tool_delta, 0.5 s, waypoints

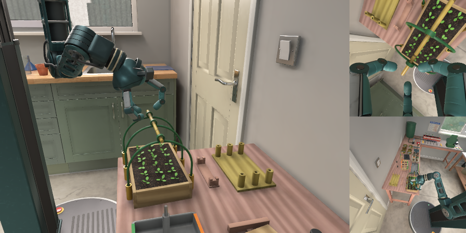R -80 224 612, 33 94 8, -91 34 -24, 50, tips 0 -34 138, 28 16 136, -29 17 138. Camera 374, 0 35 94, 100 0 0

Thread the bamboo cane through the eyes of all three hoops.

R493501478500500500501t500500500i501501502m500500500
